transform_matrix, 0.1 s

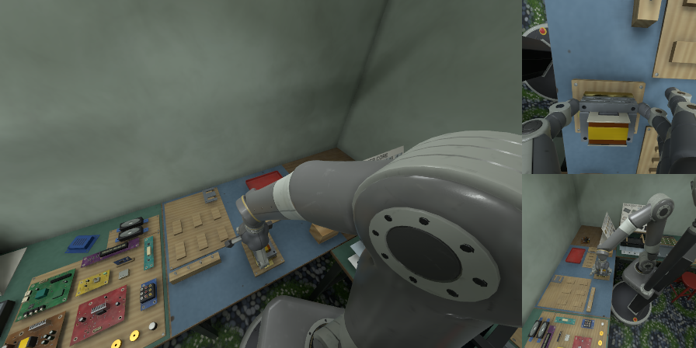R 309 254 60, 1 2 -100, 80 60 2, 94, tips 0 -60 176, 30 97 176, 0 57 178, -30 95 177. Base. Camera 21 173 734, 72 14 -68, 20 -98 0
matrix: -0.597 0.802 0.015 0.309 0.802 0.597 0.019 0.254 0.007 0.023 -1.000 0.060; gripper: 0.094; thumb: 0.000 -0.060 0.176; index: 0.030 0.097 0.176; middle: 0.000 0.057 0.178; ring: -0.030 0.095 0.177
base: 0.000 0.000 0.000

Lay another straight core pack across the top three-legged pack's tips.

matrix: -0.597 0.802 0.015 0.309 0.802 0.597 0.019 0.254 0.007 0.023 -1.000 0.061; gripper: 0.100; thumb: 0.000 -0.063 0.177; middle: 0.000 0.060 0.178; ring: -0.030 0.094 0.177
